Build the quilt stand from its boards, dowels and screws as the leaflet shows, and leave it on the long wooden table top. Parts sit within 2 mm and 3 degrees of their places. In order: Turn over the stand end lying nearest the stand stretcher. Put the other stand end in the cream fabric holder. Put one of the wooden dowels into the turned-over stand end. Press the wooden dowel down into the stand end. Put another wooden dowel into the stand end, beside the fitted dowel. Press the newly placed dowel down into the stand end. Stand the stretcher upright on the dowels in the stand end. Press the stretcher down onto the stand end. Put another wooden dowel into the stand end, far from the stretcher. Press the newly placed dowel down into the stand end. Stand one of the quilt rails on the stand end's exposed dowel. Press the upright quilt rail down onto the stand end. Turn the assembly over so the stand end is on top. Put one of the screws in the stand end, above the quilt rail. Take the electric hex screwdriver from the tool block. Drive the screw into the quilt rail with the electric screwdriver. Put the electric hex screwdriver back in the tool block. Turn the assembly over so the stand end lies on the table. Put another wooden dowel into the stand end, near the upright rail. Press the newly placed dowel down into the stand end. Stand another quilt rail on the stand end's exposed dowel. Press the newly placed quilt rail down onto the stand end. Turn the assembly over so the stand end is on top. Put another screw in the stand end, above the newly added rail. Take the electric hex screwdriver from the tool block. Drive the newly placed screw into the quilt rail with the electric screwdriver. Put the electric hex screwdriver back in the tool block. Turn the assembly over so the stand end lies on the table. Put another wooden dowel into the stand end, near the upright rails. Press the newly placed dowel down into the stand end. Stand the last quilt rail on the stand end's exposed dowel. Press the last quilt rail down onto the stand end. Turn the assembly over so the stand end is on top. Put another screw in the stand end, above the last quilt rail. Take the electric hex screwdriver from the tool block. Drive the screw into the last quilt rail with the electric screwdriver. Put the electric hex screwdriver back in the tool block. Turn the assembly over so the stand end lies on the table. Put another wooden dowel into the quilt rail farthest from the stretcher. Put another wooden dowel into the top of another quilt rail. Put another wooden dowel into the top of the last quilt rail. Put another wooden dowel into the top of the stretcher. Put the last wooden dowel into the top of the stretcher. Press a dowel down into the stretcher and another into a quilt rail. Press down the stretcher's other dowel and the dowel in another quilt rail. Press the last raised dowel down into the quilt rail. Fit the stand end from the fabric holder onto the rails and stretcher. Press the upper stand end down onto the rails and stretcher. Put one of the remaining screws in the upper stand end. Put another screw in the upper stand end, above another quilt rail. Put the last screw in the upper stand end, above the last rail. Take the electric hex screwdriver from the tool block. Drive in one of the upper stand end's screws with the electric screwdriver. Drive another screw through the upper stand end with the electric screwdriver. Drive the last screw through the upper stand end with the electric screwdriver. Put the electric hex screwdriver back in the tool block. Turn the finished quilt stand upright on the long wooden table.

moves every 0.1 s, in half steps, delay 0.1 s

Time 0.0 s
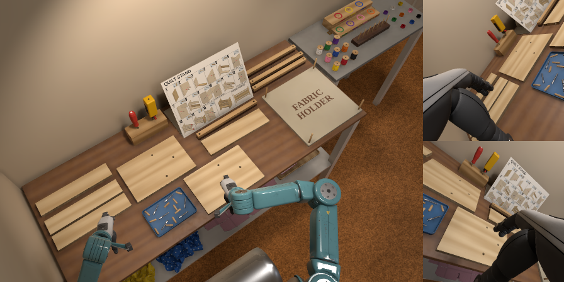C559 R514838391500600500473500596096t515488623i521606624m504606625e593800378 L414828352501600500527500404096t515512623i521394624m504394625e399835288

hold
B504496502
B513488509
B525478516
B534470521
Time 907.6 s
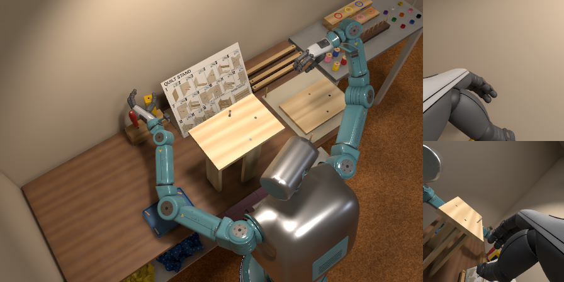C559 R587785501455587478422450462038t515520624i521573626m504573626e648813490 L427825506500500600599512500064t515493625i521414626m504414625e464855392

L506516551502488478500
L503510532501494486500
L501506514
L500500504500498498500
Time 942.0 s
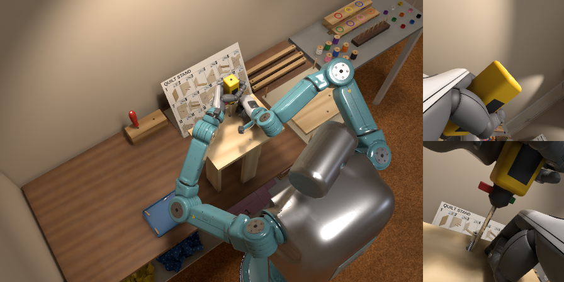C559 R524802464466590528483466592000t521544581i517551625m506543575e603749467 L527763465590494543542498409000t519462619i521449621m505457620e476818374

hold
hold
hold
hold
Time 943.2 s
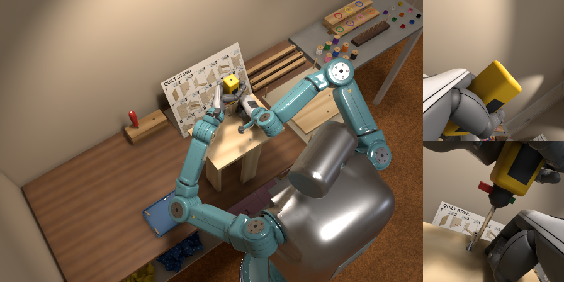C559 R524802464466590528483466592000t521544581i517551625m506543575e603749467 L527763465590494543543498409000t519462619i521449621m505457620e476818374

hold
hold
L499522512495500492500
L503508510493500491500
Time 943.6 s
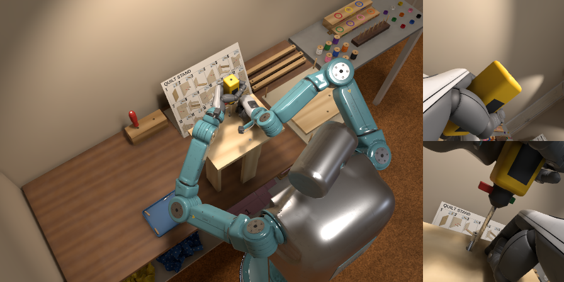C559 R524802465466590528483466592000t521544581i517550625m506543575e603749467 L527764466590494543543496410000t517462619i521449621m505457620e476817374

R499532508 L505500508
L504492504
L502484502500500496500
L502478502
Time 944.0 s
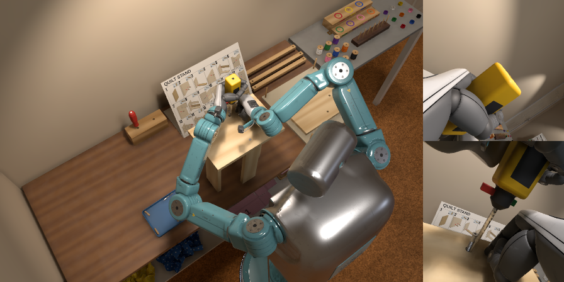C559 R524802465467590527483466592000t521544581i517550625m506543575e604749467 L529761466590492543542494410000t516462619i521449621m504457620e477817375

Ri499504501 L500476504
L497476506
L497476506
L498478504t504481492m500502498
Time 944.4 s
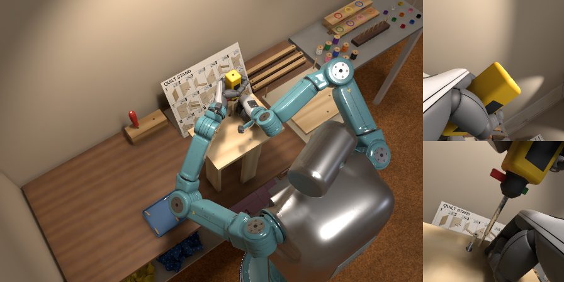C559 R524802465467590527483466592000t521544581i517550625m506543575e603749467 L529756466590492543542494410000t516462619i521449621m504457620e477814378

L498484504
L498490504
Lt504481492m501500500
Ri499504500
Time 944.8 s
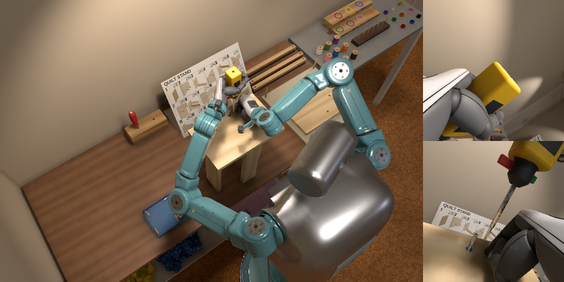C559 R524802465467590527483466592000t521544581i517550625m506543575e603749467 L529754466590491543542494410000t517462619i521449621m504457619e477812379

hold
hold
Lm500502499
hold
L497504506
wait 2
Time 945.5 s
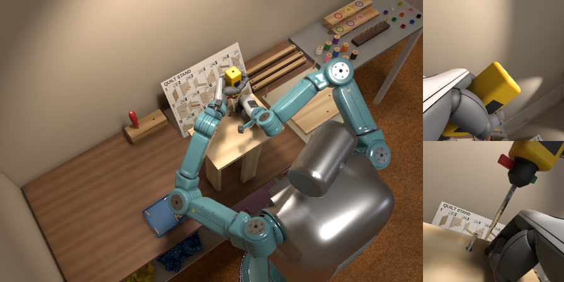C559 R524802465467590527483466592000t521544581i517550625m506543575e603749467 L529754466590491543542494410000t517462619i521449621m505457619e477812379

hold
L496500506500500502500
L494498505500500504500
L492498505499500506500
L490500505
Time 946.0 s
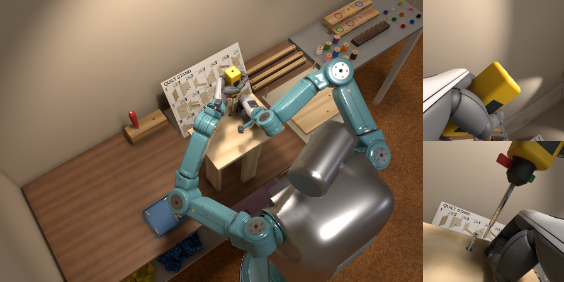C559 R524802465467590527483466592000t521544581i517551625m506543575e603749467 L528754466590494543542495410000t517462619i521449621m505457619e476811379

L489502507502500504500
L491502507502500504500
Ri499504501 L494504505500500504500
L496504504
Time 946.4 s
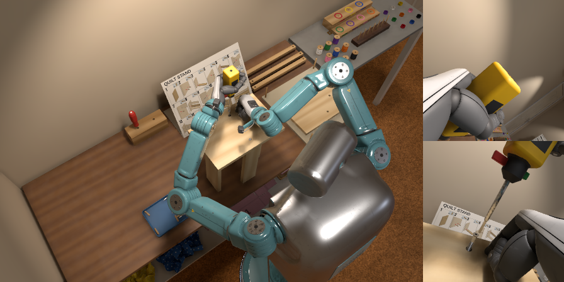C559 R524802465467590527483466592000t521544581i517551625m506543575e603749467 L526754467590495543542497410000t517462619i521449621m505457619e476811378

L496504504500500502500
hold
Lt505480492
Ri499503500
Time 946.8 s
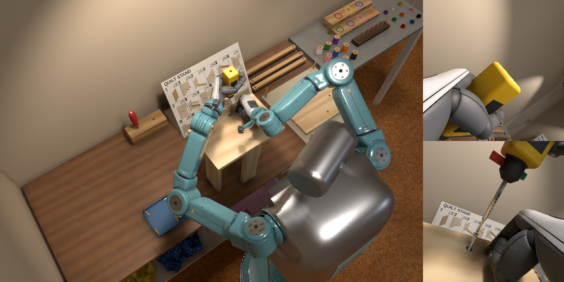C559 R524802465467590527483466592000t521544581i517551625m506543575e603749467 L526755467590495543543497410000t517462619i521449621m505457619e476811378

hold
hold
L497504506
hold
L497506506
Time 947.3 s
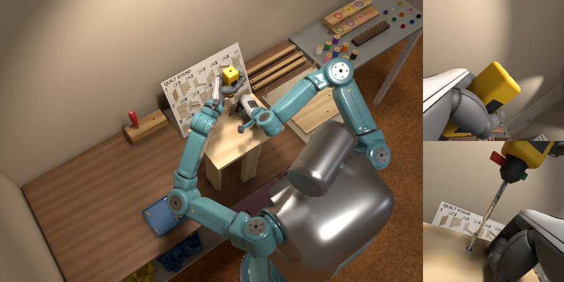C559 R524802465467590527483466592000t521544581i517551625m506543575e603749467 L526755467590495543543497410000t518462619i521449621m505457619e476811378

L497506506
L497506506
L497506506t504480491m499500500
hold
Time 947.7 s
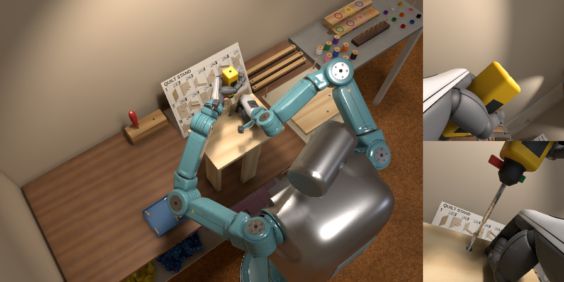C559 R524802465467590527483466592000t521544581i517551625m506543575e603749467 L526756467590495543543498410000t518462619i521449621m505457619e476812378

Ri499503500
Lm500499501
hold
hold
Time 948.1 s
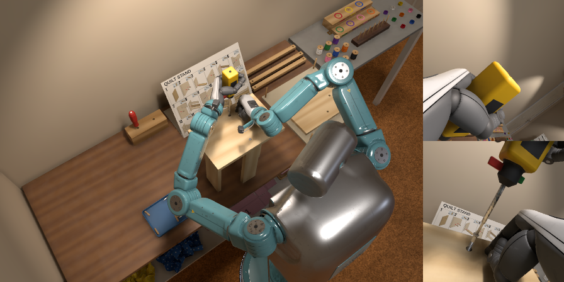C559 R524802465467590527483466592000t521544581i517551625m506543575e603749467 L526756467590495543543498410000t518462619i521449621m504456620e476812378

L498502504
hold
Lm500501499
L496500504
L496502504
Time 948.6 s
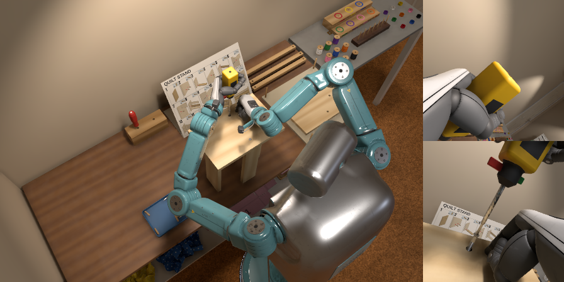C559 R524802465467590527483466592000t521544581i517551625m506543575e603749467 L526756467590495543542497410000t518462619i521449621m504456620e476812378

hold
hold
L500502504
hold
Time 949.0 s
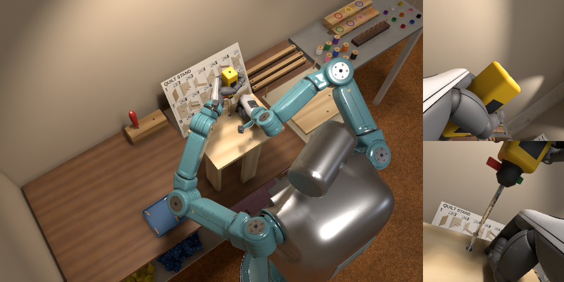C559 R524802465467590527483466592000t521544581i517551625m506543575e603749467 L526756467590495543543497410000t518462619i521449621m504457619e476812377

hold
L498502504
hold
hold
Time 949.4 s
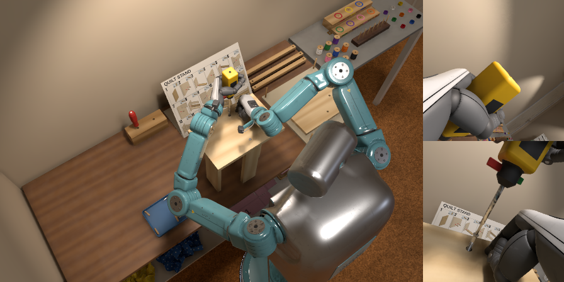C559 R524802465467590527483466592000t521544581i517551625m506543575e603749467 L526756467590495543543498410000t518462619i521449621m504457619e476812377

L498504504500500500500
L500506504500500498500m500499500
L500508504
L502510504500500498500
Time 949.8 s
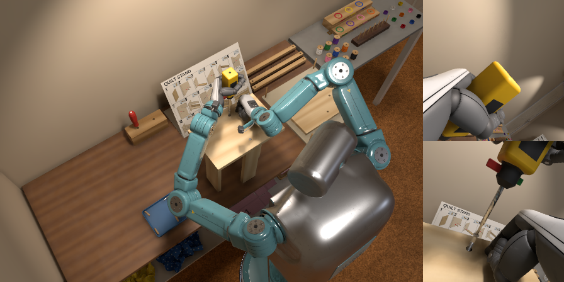C559 R524802465467590528483466592000t521544581i517551625m506543575e603749467 L526757467590494543543498410000t518462619i521449621m504456619e476813377

Lt503480491m501502499
hold
hold
hold
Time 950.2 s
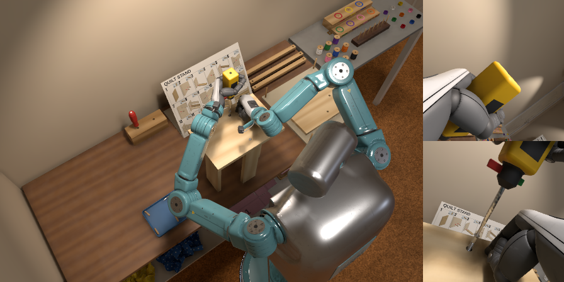C559 R524802465467590528483466592000t521544581i517551625m506543575e603749467 L526757466590494543543498410000t518462619i521449621m505457619e476813377

L497514508
L497520508500502496500
L497524508
L497528510498502496500
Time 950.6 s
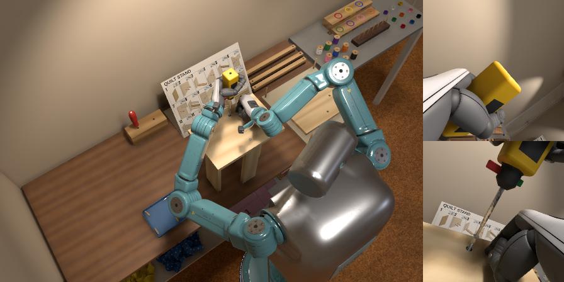C559 R524802465467590528483466592000t521544581i517551625m506543575e603749467 L526757466590493543543499410000t519462619i521449621m506457619e476814377

L497532512
Ri499502500 L497534512t500481492
L499534512
L499534512
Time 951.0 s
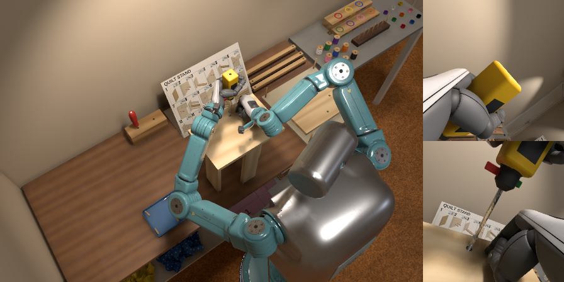C559 R524802464467590528483466592000t521544581i517551625m506543575e603749467 L526758466590494543543499410000t519462619i521449621m505457619e476814376

hold
L497534514
hold
L497534512
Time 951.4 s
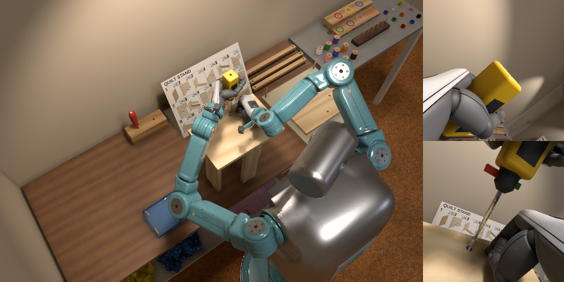C559 R524802464467590528483466592000t521544581i517551625m506543575e603749467 L526759466590495544544499410000t519462619i521449621m505457619e476815376

L497534512
L497534512
Ri499501500 L497534512499504492500
hold
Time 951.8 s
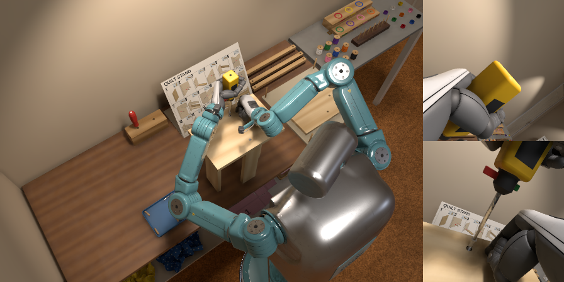C559 R524802464467590528483466592000t521544581i517551625m506543575e603749467 L526759466590494544544499410000t519462619i521449621m505457619e476815376

L497534514
L497534514
L497534512
L499534512
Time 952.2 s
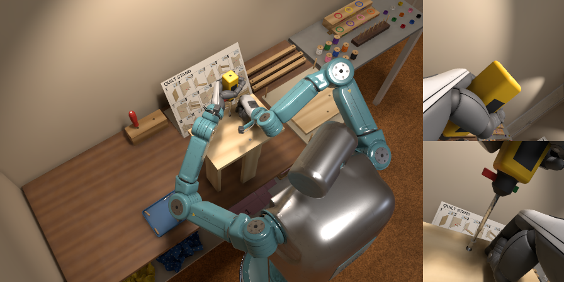C559 R524802464467590528483466592000t521544581i517551625m506543575e603749467 L526760466590494544544499410000t519462619i521449621m505457619e476816376

L499534512
L499534512
L497534512
L497536512
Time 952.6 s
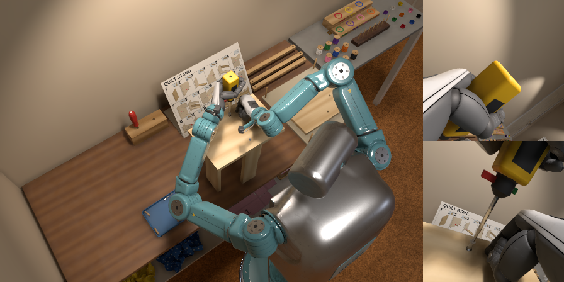C559 R524802464467590528483466592000t521544581i517550625m506543575e603749467 L526761466589494544544499410000t519462619i521449621m505457619e477816375

hold
hold
L499534514
L499536512
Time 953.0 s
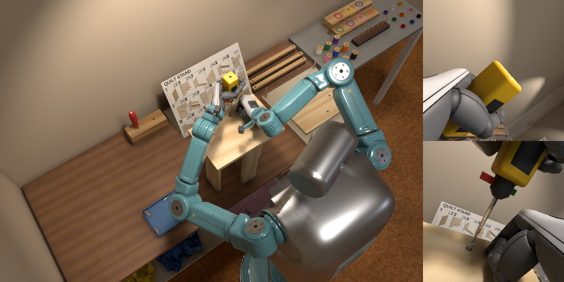C559 R524802464467590528483466592000t521544581i517550625m506543575e603749467 L526761466589494545545499411000t519462619i521449621m505457619e477817375

hold
hold
Ri499502500 L499534512
L499536512
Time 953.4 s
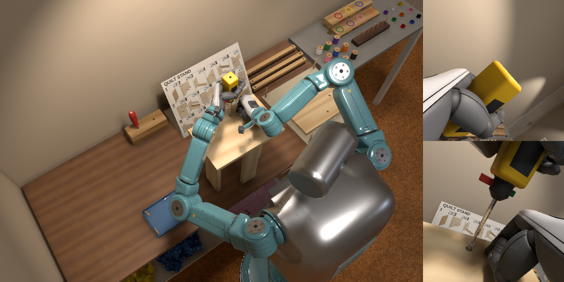C559 R524802465467590528484466592000t521544581i517550625m506543575e603749467 L526762466589494545545499411000t519462619i521449621m505457619e477817375

hold
Ri499503500 L499536512
hold
L499536512
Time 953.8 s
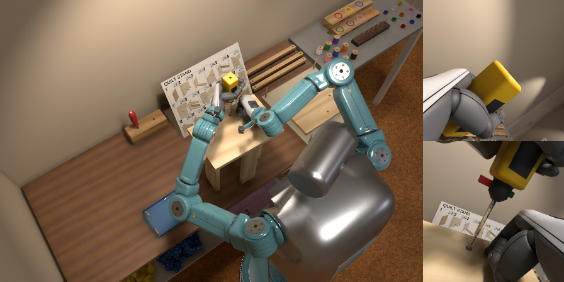C559 R524802464467590528484466592000t521544581i517550625m506543575e603749467 L526762466589494545545499411000t519462619i521449621m505457619e477817375

hold
L499536512
L499536512
L499536510
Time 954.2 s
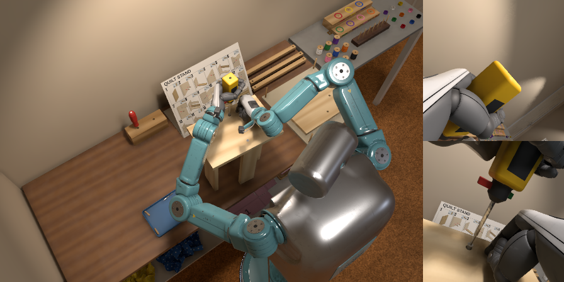C559 R525802464467590528484466592000t521544581i517550625m506543575e603749467 L526763466589494545545499411000t519462619i521449621m505457619e477818375

L499536510
L499536512
Ri499504501 L499536512
L499536512
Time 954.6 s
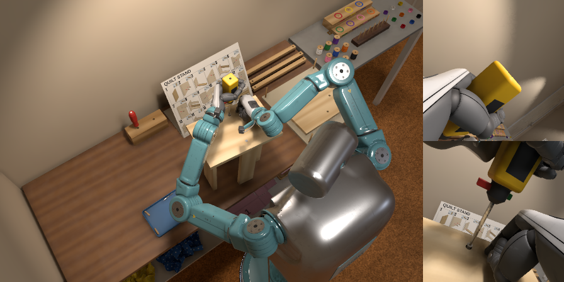C559 R525802464467590528484466592000t521544581i517550625m506543575e603749467 L526763466589494545546500411000t519462619i521449621m505457619e477818374

L499538512
hold
hold
L499536512
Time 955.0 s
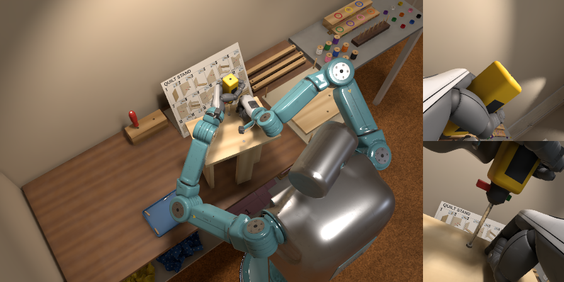C559 R525802464467590527484466592000t521544581i517550625m506543575e603749467 L526764466589494546546500411000t518462619i521449621m505457619e477819374

L499536512
L499536510
hold
L497538512
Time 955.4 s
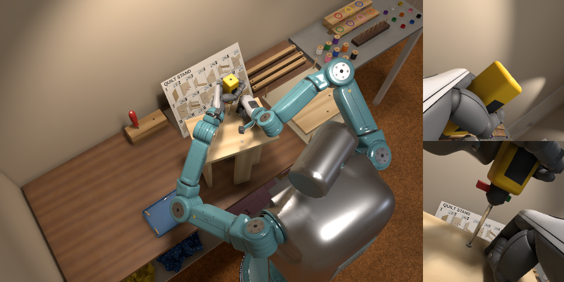C559 R525802464467590527483466592000t521544581i517550625m506543575e603749467 L526764466589494545545500411000t518462619i521449621m506457619e477819374

hold
hold
hold
Ri499504501
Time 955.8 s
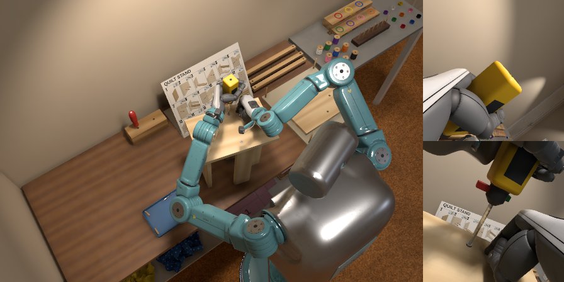C559 R525802464467590527483466592000t521544581i517550625m506543575e603749467 L526764466589494545546501411000t518462619i521449621m506457619e477819374

Ri499505501
hold
hold
hold
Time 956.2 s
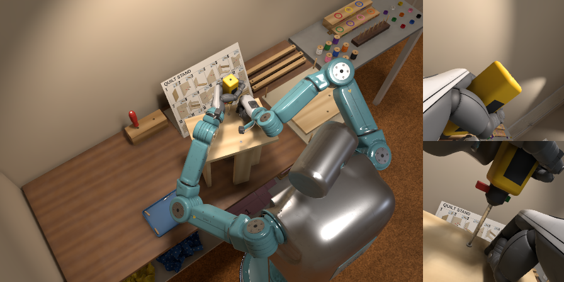C559 R525802464467590527483466593000t521544581i517549625m506543575e603749467 L526764466589494545546500411000t518462619i521449621m506457619e477819374

Ri499506501
Ri499507501
hold
hold
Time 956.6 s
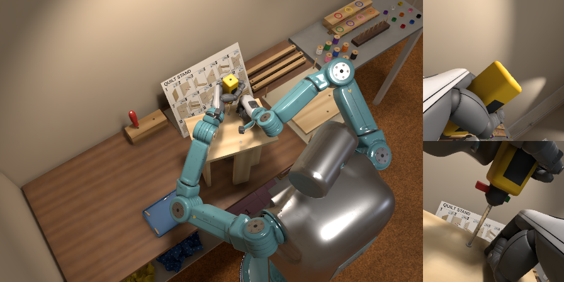C559 R525802464467590527483466593000t521544581i517549625m506543575e603749467 L526764466589494545546500411000t518462619i521449621m506457619e477819374

Ri498508501
hold
hold
hold
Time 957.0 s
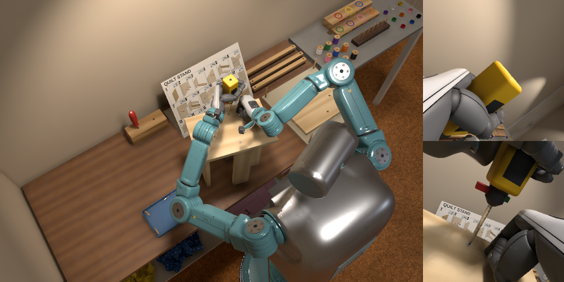C559 R525802464467590527483466593000t521544581i517550625m506543575e603749467 L526764466589494545545500411000t518462619i521448621m506457619e477819374

hold
Ri498508502
Ri498509502
hold
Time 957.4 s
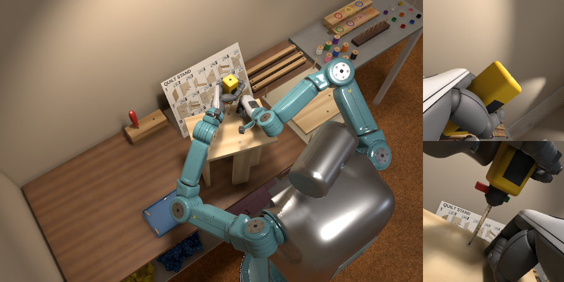C559 R525802464467590527483466593000t521544581i517550625m506543575e603749467 L526764467589494546546500411000t518461619i521448621m506457619e477819374

Ri498508501
hold
L499536512493510493500
Ri498509502 L499538514491510493500
L499538514491510491500
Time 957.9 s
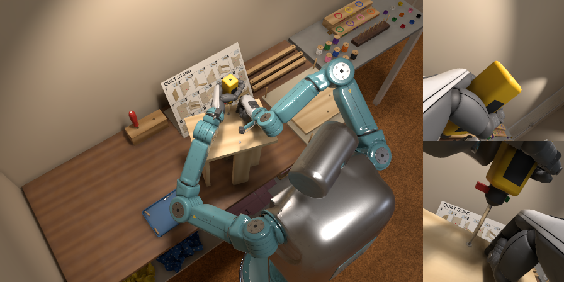C559 R525802464467590527483466593000t521544581i517550625m506543575e603749467 L526764467589495546546499411000t518461619i521448621m506457619e477819374

L499538514491510491500
hold
hold
L499540512
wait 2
